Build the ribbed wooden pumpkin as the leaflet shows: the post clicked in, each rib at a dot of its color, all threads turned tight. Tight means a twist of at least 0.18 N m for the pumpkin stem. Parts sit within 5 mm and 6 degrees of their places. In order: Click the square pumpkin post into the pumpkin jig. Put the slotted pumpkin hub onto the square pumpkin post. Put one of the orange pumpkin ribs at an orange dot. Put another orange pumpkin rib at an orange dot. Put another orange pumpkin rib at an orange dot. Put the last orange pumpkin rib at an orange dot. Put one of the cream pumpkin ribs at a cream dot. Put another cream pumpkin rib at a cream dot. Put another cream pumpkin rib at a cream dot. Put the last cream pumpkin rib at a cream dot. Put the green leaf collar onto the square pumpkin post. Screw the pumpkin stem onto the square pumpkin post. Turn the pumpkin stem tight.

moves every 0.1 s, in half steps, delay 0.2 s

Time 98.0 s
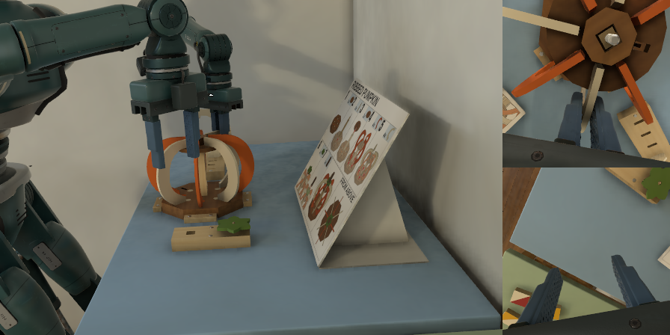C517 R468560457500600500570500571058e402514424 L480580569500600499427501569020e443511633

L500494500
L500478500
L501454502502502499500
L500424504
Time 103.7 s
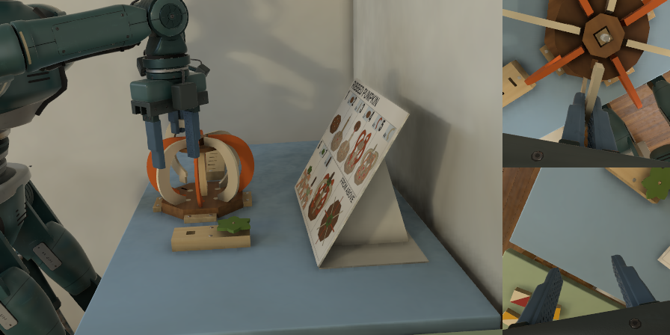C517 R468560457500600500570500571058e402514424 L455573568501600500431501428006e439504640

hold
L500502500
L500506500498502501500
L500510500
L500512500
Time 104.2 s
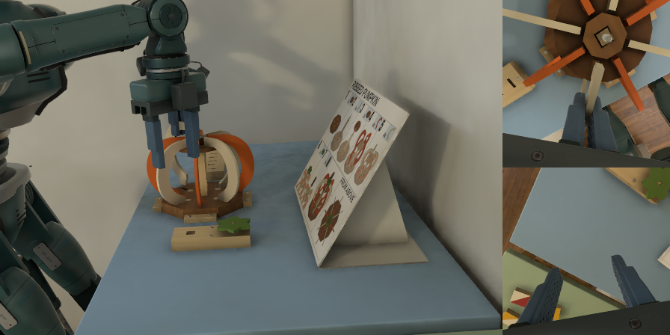C517 R468560457500600500570500571058e402514424 L455574568501600500431500428006e439504641

L500512500
L500512500
L500512500
L500512500
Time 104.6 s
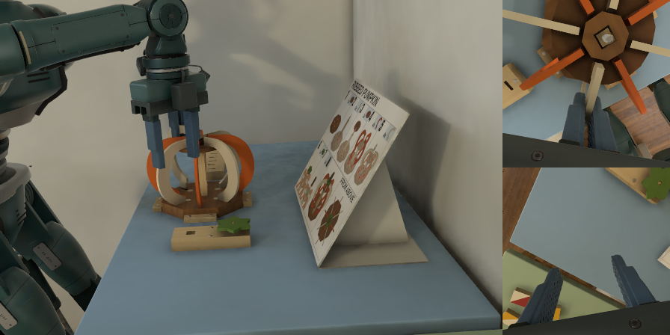C517 R468560457500600500570500571058e402514424 L455576568501600499430500428006e439506641

L500510500
L500510500
L500512500
L500512500
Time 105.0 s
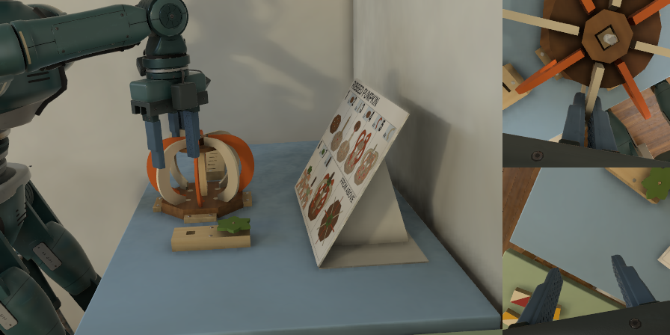C517 R468560457500600500570500571058e402514424 L455578568501600499430500428006e439507640

L500508500
L500504500
hold
hold
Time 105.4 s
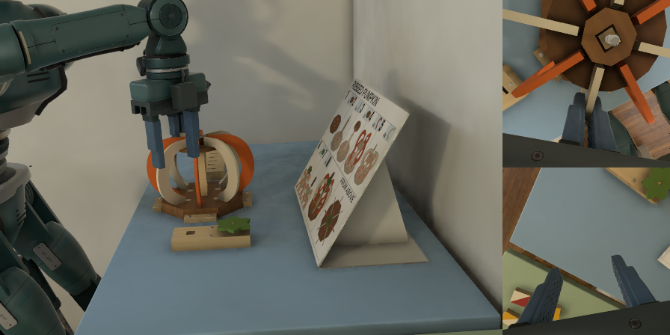C517 R468560457500600500570500571058e402514424 L455580568501600499430500428006e440508640

hold
L500500500
hold
hold
hold
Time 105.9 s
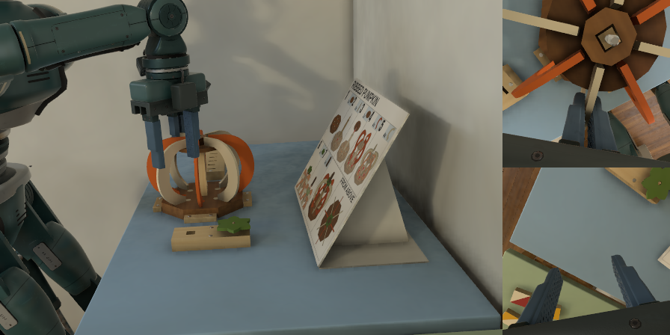C517 R468560457500600500570500571058e402514424 L455580568501600499430500428006e440508640

R506510511500506500522 L500500500500500500522
R511522526500514500500
R520538544500524500500
R525550557500530500500
R529558566500536500500
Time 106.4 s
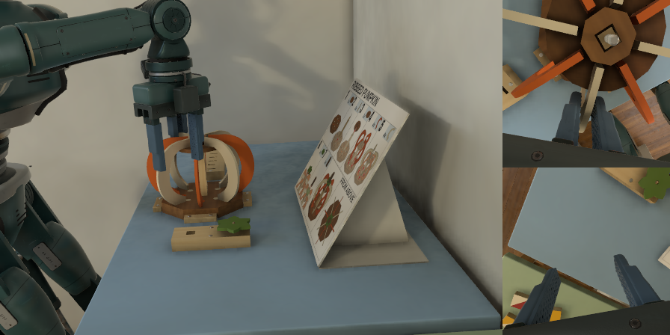C517 R470563461500600500575500566072e406515425 L455580568501600499430500428023e440508640

R531560569499538498500 L500498500
R530562572499538498500 L500484500
R530562572500538500500 L500466500
R532560571500538500500 L501438502
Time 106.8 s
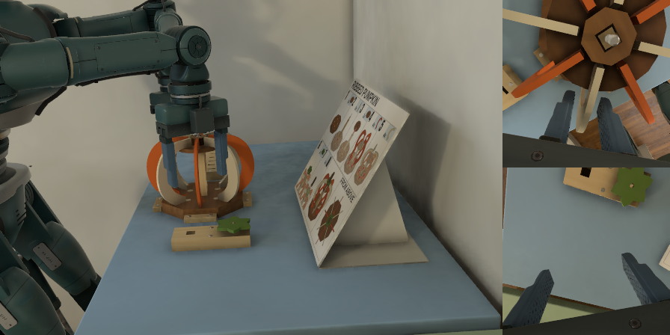C517 R476575475500600499590500544080e417518432 L455580568501600499430500428028e439507640

R532562571500538500500 L503416510
R530562570499538498500 L506418537
R528564567499536498500e546522555 L511440569
R521566550499526498500 L515468591
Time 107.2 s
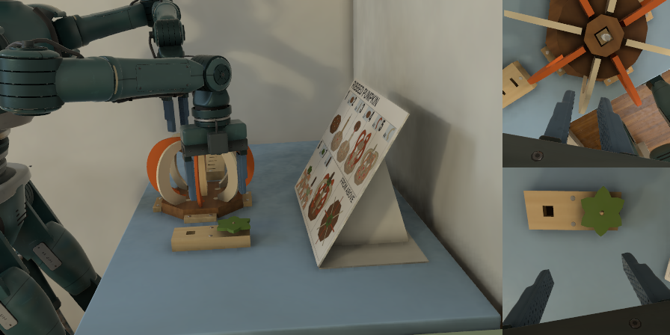C517 R483588490500600499598501518080e429524443 L455566570501600499430500428028e436500644

R513564529502514499500 L519488603
R506552511502506499500 L518498605e445506571
R504536503 L519500607503500501500
R500518500 L519500607
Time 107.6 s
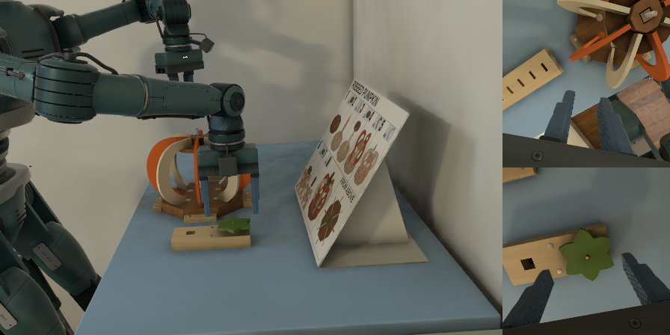C517 R486602499500600498600500502080e434529451 L458559589501600499430500428028e425501660

L519502607
R500500500 L521502606501500502500
L521500606
L519500603
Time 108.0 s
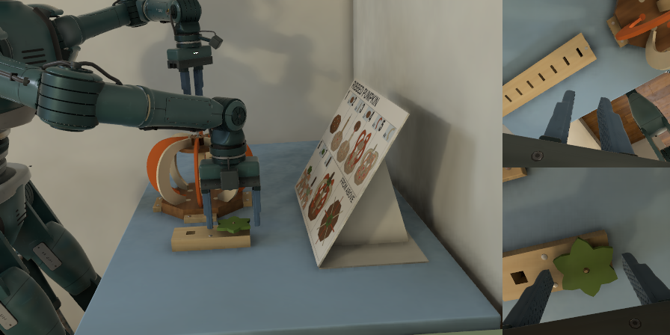C517 R486605499500600498600500501080e434530451 L462560612501600499430500428028e413505672

L516500596
L513500572
L510500549
L506500524
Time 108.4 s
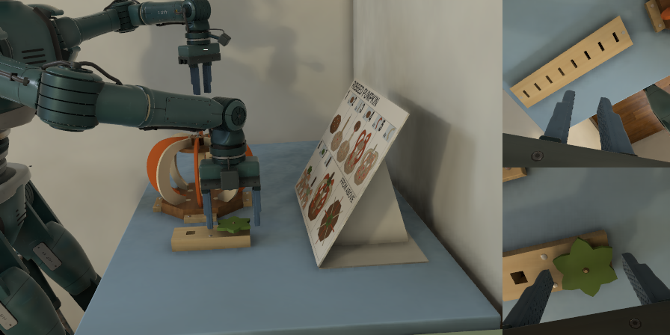C517 R487605499500600498600500501080e434530451 L465560631500600499430499428028e406507677

L502500508
hold
L500500500
R500500500500500500460
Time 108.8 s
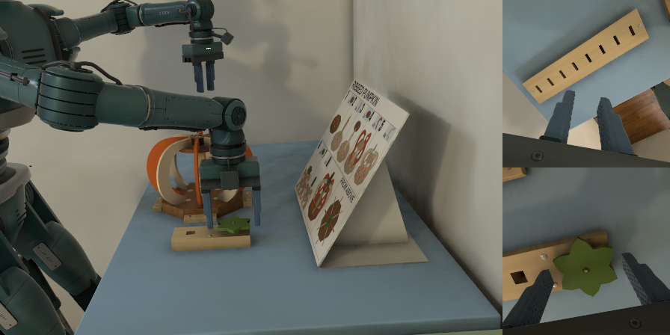C517 R487605499500600498600500501080e434530451 L467560638500600500430500428028e403508678

R500500500500500500460
R501500502500500500460
R501500502500500500460
R500500500500500500490
R500500500500500500490
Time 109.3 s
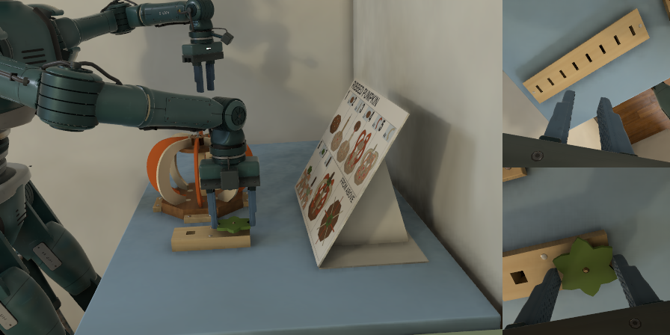C517 R487605499500600498600500501060e434530451 L467560638500600500430500428028e403508678

R500498500500500500490
R500486500
R500470500
R500446500
R497424499
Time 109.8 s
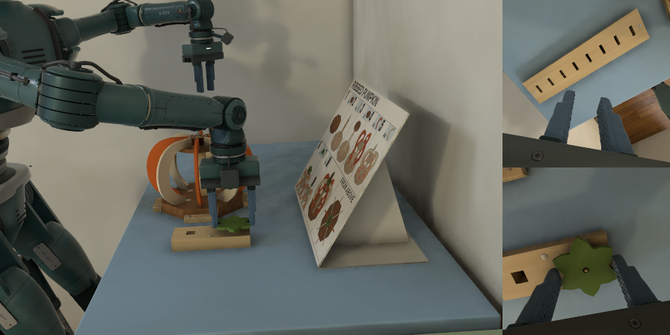C517 R487603499501600498600500501060e434529451 L467560638500600500430500428028e403508678

R498406501
R497400506
R490406528
R481420555
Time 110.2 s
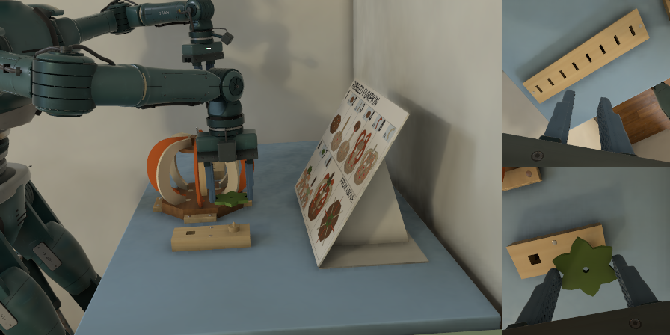C517 R487587499501600499600499501060e433521449 L467560638500600500430500428028e403508678

R473444579
R469462593500498500500
R466470596
R469470597
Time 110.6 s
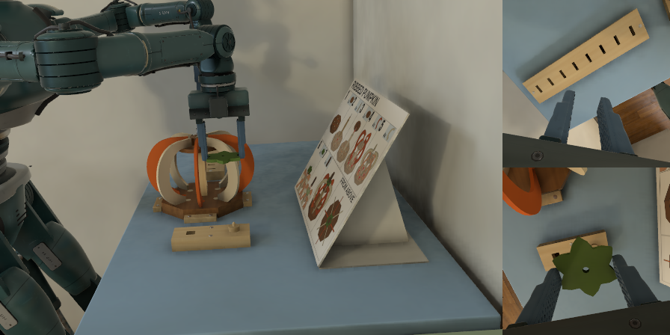C517 R482572512501600499600499501060e437516455 L467560638500600500430500428028e403508678

R468472595501498502500
R467472598
R467472598e524474573
R468474595e519480571 Le500494500
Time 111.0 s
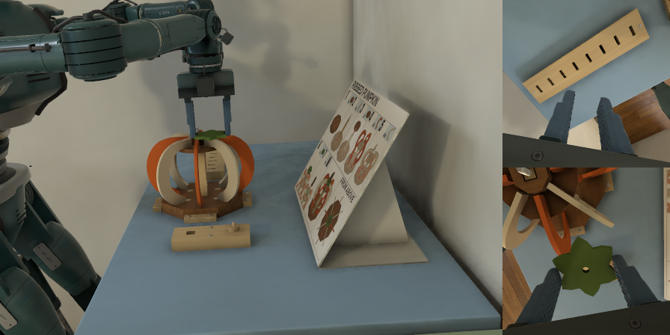C517 R475565533500600499600500502060e444513468 L467560638500600500430500428028e403508678

R472492582502498499500e516490566
R478512563e511502553
R487522536e507510530
R494522514
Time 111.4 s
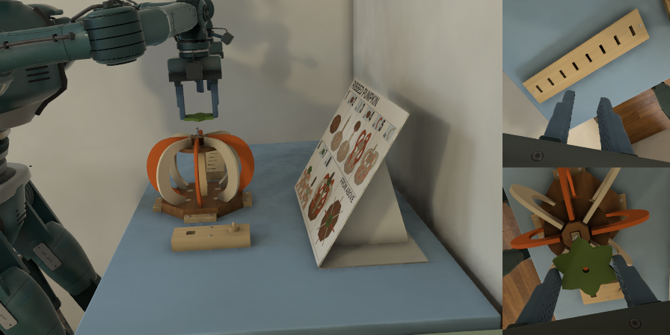C517 R469562552500600499600500503060e447510482 L467560638500600500430500428028e403508678

R499514503
R500506500
hold
hold
